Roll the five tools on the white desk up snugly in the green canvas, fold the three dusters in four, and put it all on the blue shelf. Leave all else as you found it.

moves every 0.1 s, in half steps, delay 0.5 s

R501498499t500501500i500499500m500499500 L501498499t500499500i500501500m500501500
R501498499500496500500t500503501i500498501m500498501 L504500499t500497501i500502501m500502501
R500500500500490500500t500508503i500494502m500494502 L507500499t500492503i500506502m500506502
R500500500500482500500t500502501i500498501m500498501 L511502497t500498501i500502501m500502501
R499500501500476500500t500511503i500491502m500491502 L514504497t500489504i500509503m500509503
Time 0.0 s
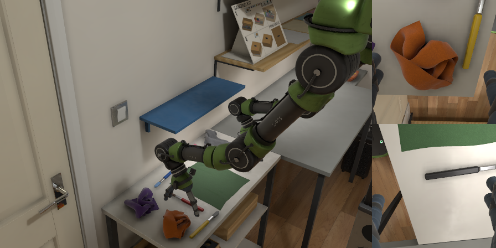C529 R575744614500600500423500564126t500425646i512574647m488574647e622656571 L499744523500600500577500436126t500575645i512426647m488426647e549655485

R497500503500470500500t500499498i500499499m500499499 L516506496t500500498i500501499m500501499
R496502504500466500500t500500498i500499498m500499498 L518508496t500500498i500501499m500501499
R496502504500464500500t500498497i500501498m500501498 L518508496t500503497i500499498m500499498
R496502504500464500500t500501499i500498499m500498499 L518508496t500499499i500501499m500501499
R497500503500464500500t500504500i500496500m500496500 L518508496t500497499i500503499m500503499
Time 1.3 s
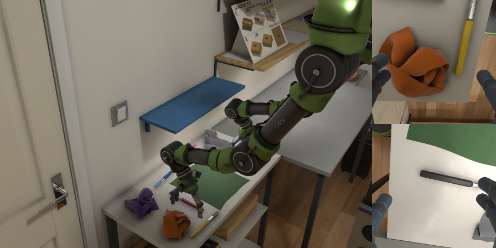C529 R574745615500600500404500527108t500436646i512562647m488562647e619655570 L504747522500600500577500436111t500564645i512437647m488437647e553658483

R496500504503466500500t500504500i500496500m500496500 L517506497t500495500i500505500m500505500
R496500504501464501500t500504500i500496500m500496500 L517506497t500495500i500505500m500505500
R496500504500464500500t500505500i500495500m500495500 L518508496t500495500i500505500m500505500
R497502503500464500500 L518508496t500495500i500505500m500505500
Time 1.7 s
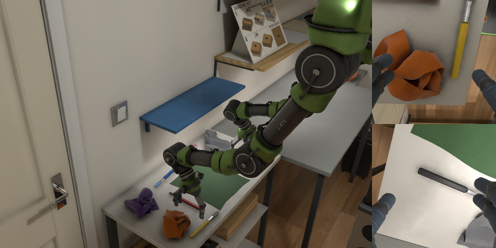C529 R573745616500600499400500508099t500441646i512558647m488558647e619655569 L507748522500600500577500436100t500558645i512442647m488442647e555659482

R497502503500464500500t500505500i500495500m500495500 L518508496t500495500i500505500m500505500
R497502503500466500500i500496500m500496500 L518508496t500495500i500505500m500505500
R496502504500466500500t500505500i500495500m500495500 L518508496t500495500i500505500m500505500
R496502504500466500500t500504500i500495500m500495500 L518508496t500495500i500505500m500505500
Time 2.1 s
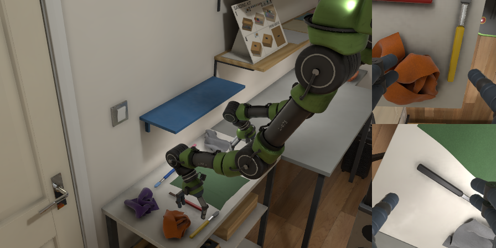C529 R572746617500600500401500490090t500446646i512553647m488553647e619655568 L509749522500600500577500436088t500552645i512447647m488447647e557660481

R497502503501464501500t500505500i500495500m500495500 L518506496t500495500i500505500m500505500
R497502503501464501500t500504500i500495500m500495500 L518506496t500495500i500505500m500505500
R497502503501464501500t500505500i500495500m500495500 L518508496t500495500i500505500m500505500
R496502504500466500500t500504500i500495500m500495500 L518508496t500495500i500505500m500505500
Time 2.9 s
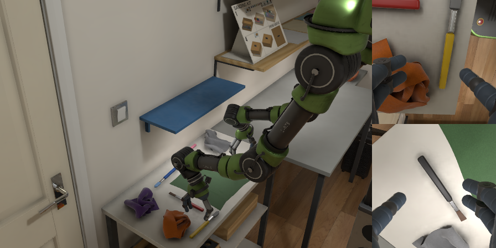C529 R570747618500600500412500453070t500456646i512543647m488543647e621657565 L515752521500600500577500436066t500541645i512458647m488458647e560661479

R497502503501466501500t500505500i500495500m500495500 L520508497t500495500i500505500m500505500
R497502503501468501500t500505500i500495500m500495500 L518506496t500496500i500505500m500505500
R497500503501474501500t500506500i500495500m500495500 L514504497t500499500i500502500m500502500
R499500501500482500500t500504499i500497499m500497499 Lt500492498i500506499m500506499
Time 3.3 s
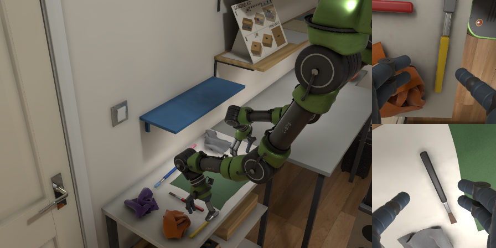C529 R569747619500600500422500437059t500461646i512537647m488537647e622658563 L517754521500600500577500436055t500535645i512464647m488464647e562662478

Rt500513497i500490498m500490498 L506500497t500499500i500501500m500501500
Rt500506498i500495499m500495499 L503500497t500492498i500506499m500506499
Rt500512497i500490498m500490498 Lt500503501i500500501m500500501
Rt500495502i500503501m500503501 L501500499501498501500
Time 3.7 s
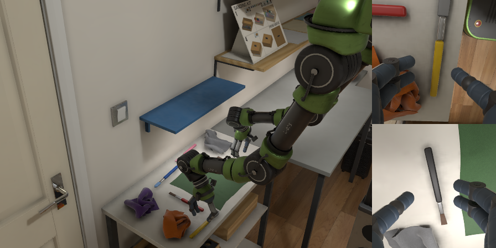C529 R568748620500600500435500424048t500467646i512532647m488532647e624659562 L520755520500600500577500436044t500530645i512469647m488469647e563662477

Rt500494502 Li500499500m500499500
hold
L501498499500500500500
hold
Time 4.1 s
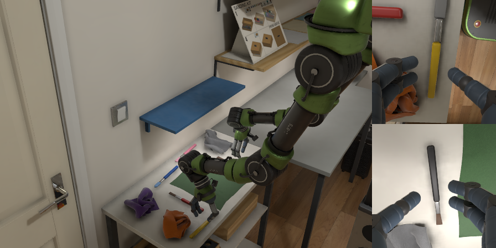C529 R568748620500600500439500421031t500476644i512524646m488524646e624659562 L521755520500600500577500436036t500525644i512473646m488473646e563662477

hold
R503498497
hold
hold
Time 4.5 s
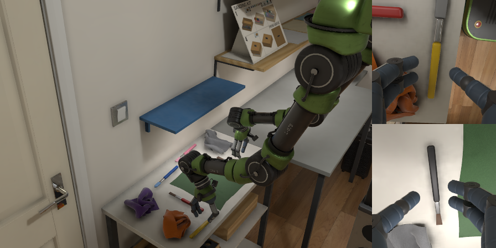C529 R568748620500600500439500421039t500471646i512527647m488527647e625659562 L521756520500600500578500437040t500529646i512472646m488472646e564663477

hold
R501498499 L501500499
L501506499
L503514500t500499500
L501524501t500495499i500503500m500503500
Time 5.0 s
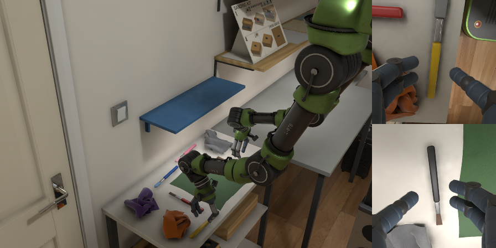C529 R568748620500600500439500421039t500471646i512527647m488527647e625660562 L521756520500600500577500437040t500529646i512472646m488472646e564663477

L501534501t500498500i500502500m500502500
L501538501t500496499i500502500m500502500
R501498499 L501540501t500500501
L501534501t500497500i500502500m500502500
L501526501t500501500i500499500m500499500
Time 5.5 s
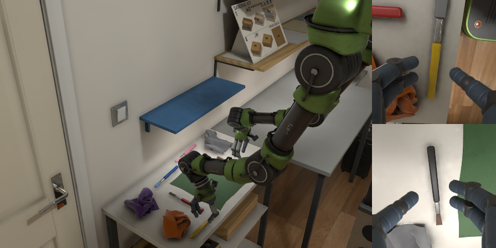C529 R568748620500600500439500421039t500471646i512527647m488527647e625660562 L521757520500600500577500437039t500529646i512472646m488472646e563662478

L501516499t500501500i500500501m500500501
hold
hold
Lt500496500i500504500m500504500
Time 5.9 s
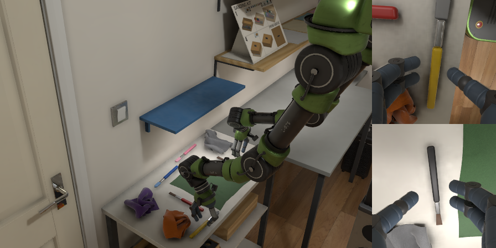C529 R568748620500600500439500421039t500471646i512527647m488527647e625660562 L521763521500600500577500437034t500526645i512474646m488474646e559660482

L503500497t500495500i500506500m500506500
hold
Lt500495500i500506500m500506500
Lt500495500i500506500m500506500
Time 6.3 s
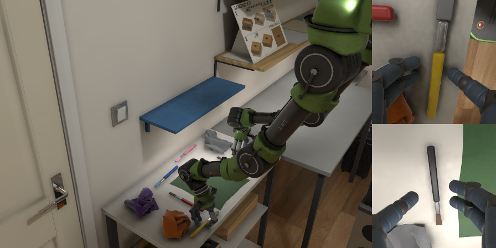C529 R568748620500600500439500421039t500471646i512527647m488527647e625660561 L520766521500600500577500437035t500526645i512475647m488475647e558659483

Lt500495500i500506500m500506500
Lt500495500i500506500m500506500
Lt500495500i500506500m500506500
Lt500495500i500506500m500506500
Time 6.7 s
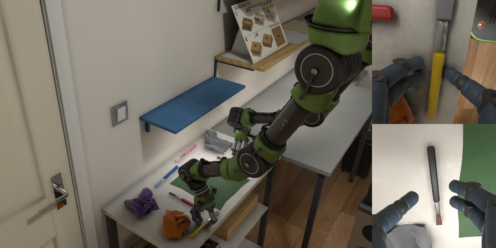C529 R568748620500600500439500421039t500471646i512527647m488527647e625660562 L520766521500600500577500437025t500521645i512480647m488480647e558659483

Lt500499500i500506500m500506500
Lt500497498i500503498m500503498
Lt500491496i500506497m500506497
Lt500486494i500509496m500508496
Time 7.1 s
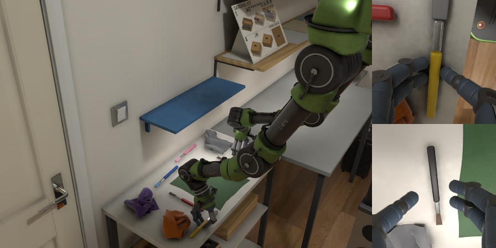C529 R568748620500600500439500421039t500471646i512527647m488527647e625660562 L520766521500600500577500437013t500516645i512486647m488486647e558659483

Li500509496m500509496
Li500510496
Lm500510496
hold
hold
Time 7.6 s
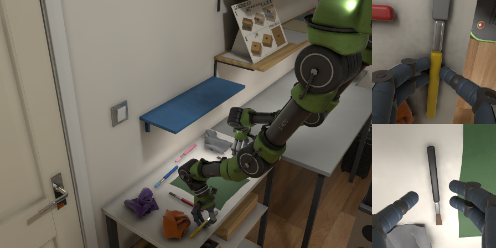C529 R568748620500600500439500421039t500471646i512527647m488527647e625660562 L521766521500600500577500437010t500514645i512488647m488488647e558659483

L503478503500508500500
L506456506500516500500
L507438510500530500500
L510430513500538500500
L510436516500546500500
L508448520500548500500
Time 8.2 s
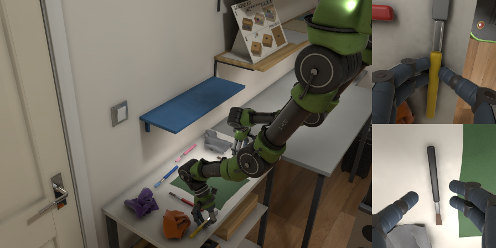C529 R568748620500600500439500421039t500471646i512527647m488527647e625660562 L521766521500600500577500437009t500514645i512488647m488488646e558659483

L507464521500550500500
L505476523500550500500
L505486523500550500500
L505490523499550501500
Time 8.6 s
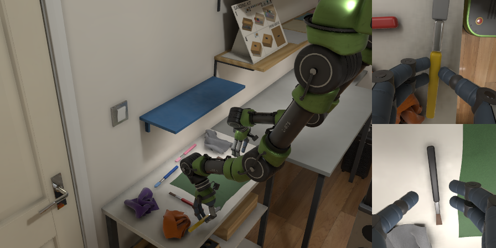C529 R568748620500600500439500421039t500471646i512527647m488527647e625660561 L521757522500600500567500426009t500514645i512488647m488488646e564662479

L505494523499550501500
L505494523500550500500
L505494523500550500500
L505494523500550500500
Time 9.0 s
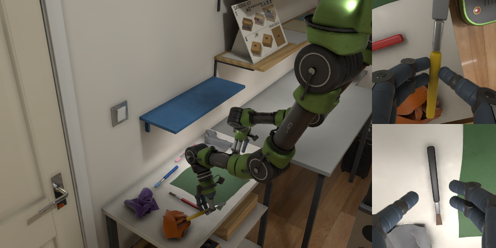C529 R568748620500600500439500421039t500471646i512527647m488527647e625659562 L522751526500600500545500411009t500514645i512488647m488488646e566662480

L505494523501550501500
L505494523501550501500
L505494523500550500500
L505494523500550500500
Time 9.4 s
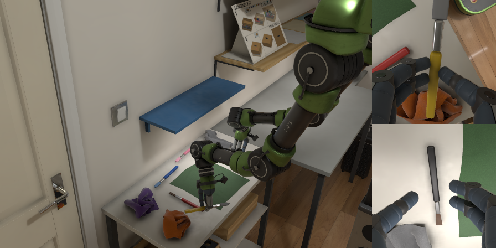C529 R568748620500600500439500421039t500471646i512527647m488527647e625660562 L523751530500600500519500402009t500514645i512488647m488488646e567662482

L505494523500550500500
L505494523500550500500
L505494523501550501500
L505494523501550501500
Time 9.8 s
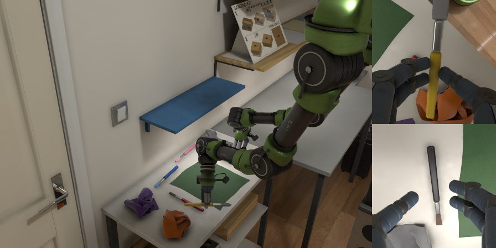C529 R568748620500600500439500421039t500471646i512527647m488527647e625660562 L523750533500600500492500400009t500514645i512488647m488488646e569662483

L505494523501550501500
L505494523499550501500
L505496523499550501500
L505496523500550500500
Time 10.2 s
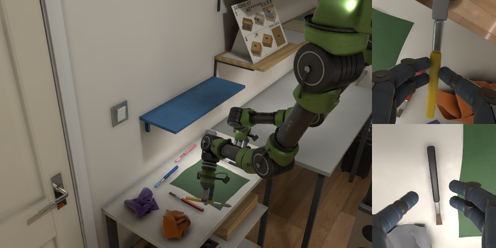C529 R568748620500600500439500421039t500471646i512527647m488527647e625660562 L524749537500600500466500406009t500514645i512488647m488488646e570662483

L504498521500550500500
L501500521501550501500
L501502521501550501500
L502504523501550501500
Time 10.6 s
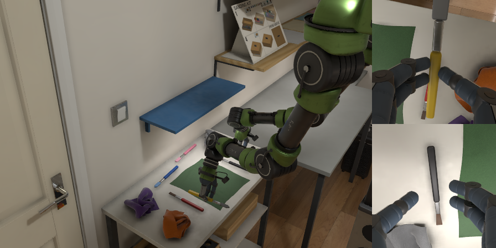C529 R568748620500600500439500421039t500471646i512527647m488527647e625660562 L525748541500600500442500419009t500514645i512488647m488488646e572663483

L502504523500550500500
L502504523500550500500
L501504521500550500500
L501504521501550501500
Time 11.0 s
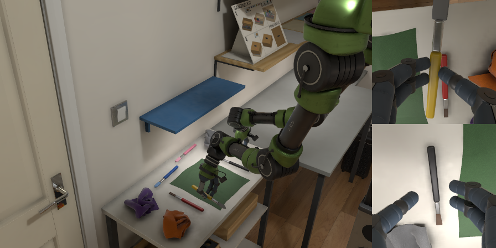C529 R568748620500600500439500421039t500471646i512527647m488527647e625660562 L525748545500600500422500437009t500514645i512488647m488488646e574663482

L501504521501550501500
L501504521501550501500
L501504521500550500500
L502504523500550500500
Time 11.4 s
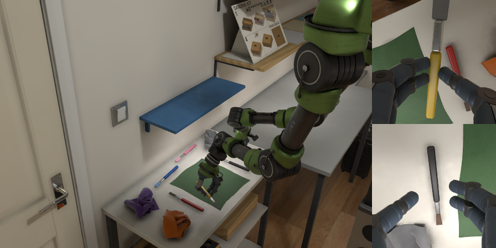C529 R568748620500600500439500421039t500471646i512527647m488527647e625660562 L525749548500600500408500460009t500514645i512488647m488488646e574663481

L502504523500550500500
L502504523501550501500
L501504521501550501500
L501504521501550501500
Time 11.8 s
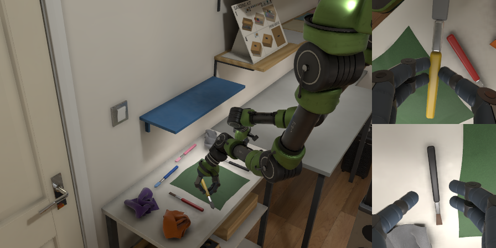C529 R568748620500600500439500421039t500471646i512527647m488527647e625660562 L525750552500600500401500486009t500514645i512488647m488488646e575664480

L500504523500550500500
L501504521501548499500
L498502516501536499500
hold
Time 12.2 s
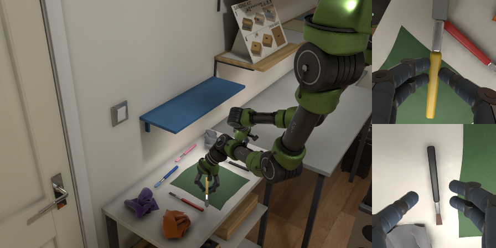C529 R568748620500600500439500421039t500471646i512527647m488527647e625660562 L525751556500600500401500513009t500514645i512488647m488488646e575664479

hold
hold
hold
hold
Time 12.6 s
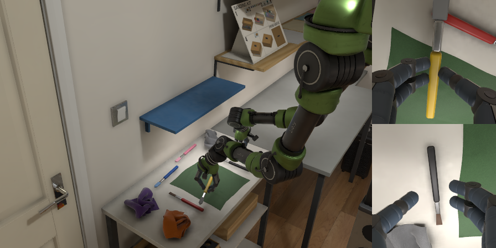C529 R568748620500600500439500421039t500471646i512527647m488527647e625660562 L525752559500600500408500539009t500514645i512488647m488488646e575664479

hold
hold
L503498497
L504498496
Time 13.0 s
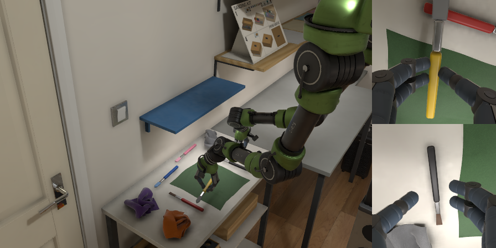C529 R568748620500600500439500421039t500471646i512527647m488527647e625660562 L525752560500600500410500544009t500514645i512488647m488488646e575664479

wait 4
L501500504500516500500
L501502510500528500500
L500502514500534500500
L500502514501530501500
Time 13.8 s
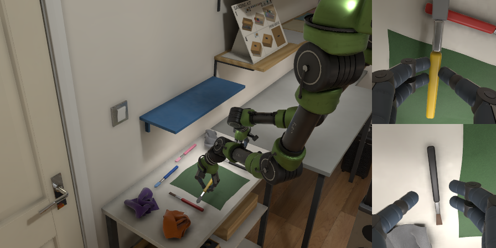C529 R568748620500600500439500421039t500471646i512527647m488527647e625660562 L525752560500600500410500544009t500514645i512488647m488488646e575664479

L501500510501520501500
hold
hold
hold
hold
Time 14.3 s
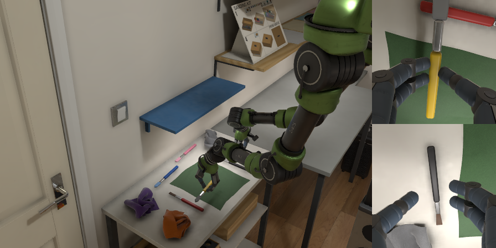C529 R568748620500600500439500421039t500471646i512527647m488527647e625660562 L525753562500600500417500555009t500514645i512488647m488488646e574664479

hold
hold
R501496499e500506500 Le499506501
Re503514497
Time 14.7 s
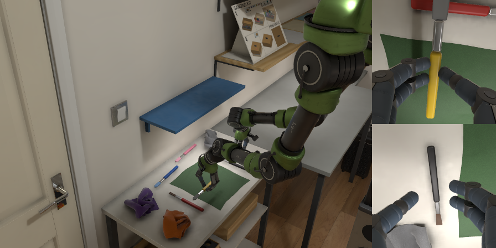C529 R568748620500600500439500421039t500471646i512527647m488527647e625660562 L525753563500600500421499561009t500514645i512488647m488488646e574664479

Re504522496 Le500520497
Re507528496 Le501526496
Re507532496 L501496499e503530494
Re509538494 Le503536492
Re509544494 Le503542492
Re510550493 Le504548490
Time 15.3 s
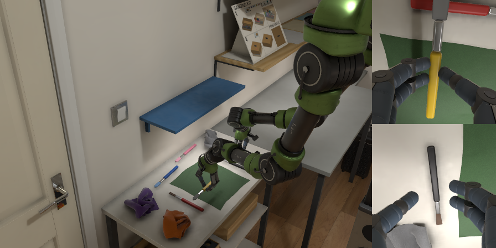C529 R568748620500600500439500421039t500471646i512527647m488527647e625661561 L525753563500600501421499561009t500514645i512488647m488488646e575666479

Re510554493 Le503552492
Re509558494 Le503556492
Re507560496 Le503558492
Re506560494 Le503560494
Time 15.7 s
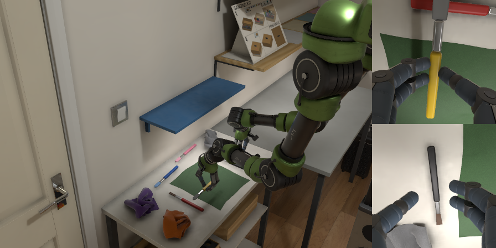C529 R568748620500600500439500421039t500471646i512527647m488527647e627667560 L525753563500600501421499561009t500514645i512488647m488488646e575671477

Re504560496 Le501560496
Re503560497 Le500558497
Re501558499 Le501558499
Re500558500 Le500558500
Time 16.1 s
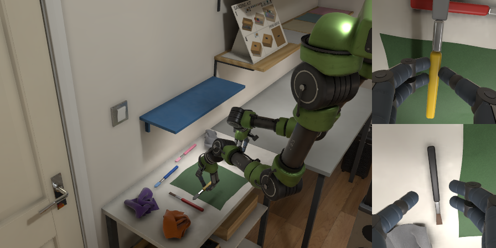C529 R568748620500600500439500421039t500471646i512527647m488527647e629676559 L525753563500600501421499561009t500514645i512488647m488488646e576679475

Re499558501 Le499558501
Re499558501 Le497558503
Re496558501 Le499558504
Re494556503 Le497558506
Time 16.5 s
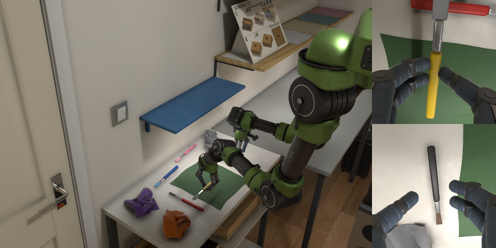C529 R568748620500600500439500421039t500471646i512527647m488527647e630685558 L525753563500600501421499561009t500514645i512488647m488488646e577689474

Re494556503 Le496556507
Re493554504 Le496556507
Re491554506 Le496556510
Re491548506 Le496550510
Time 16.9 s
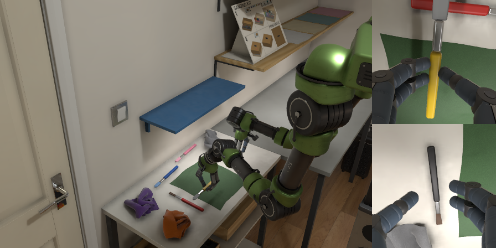C529 R568748620500600500439500421039t500471646i512527647m488527647e630694558 L525753563500600501421499561009t500514645i512488647m488488646e577698474

R500500497e491542506 L501500499e496542510
Re493534504 L501500499499500499500e496534510
Re493526504 Le496528507
R501500499
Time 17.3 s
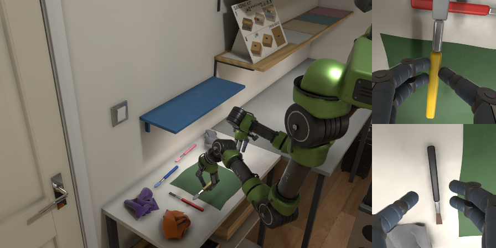C529 R568747620500600500439500421039t500471646i512527647m488527647e629703558 L525753563500600501421499561009t500514645i512488647m488488646e577707474

Re496516504 Le497516506
hold
hold
Lt500489496
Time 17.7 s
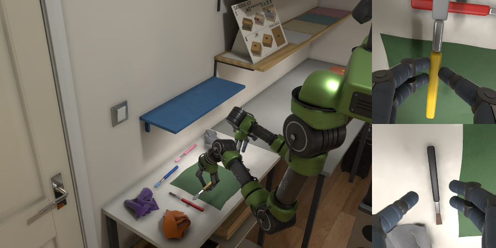C529 R568748620500600500439500421039t500471646i512527647m488527647e628709559 L525753563500600500421500561009t500514645i512488647m488488646e576713475

hold
hold
R496508501
R491520506t500501500i500499500m500499500
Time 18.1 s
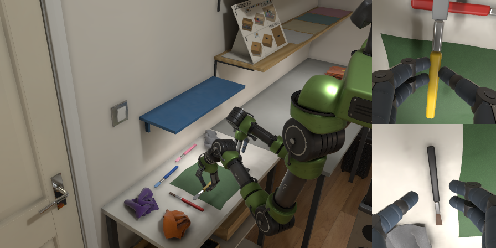C529 R568748620500600500439500421039t500471646i512527647m488527647e628711559 L525753563500600500421500561009t500514645i512488647m488488646e576715476

R484532510
R481544512
R479550515t500504499i500497499m500497499
R477554514501500501500t500501500i500499500m500499500
R481556512t500504499i500497499m500497499
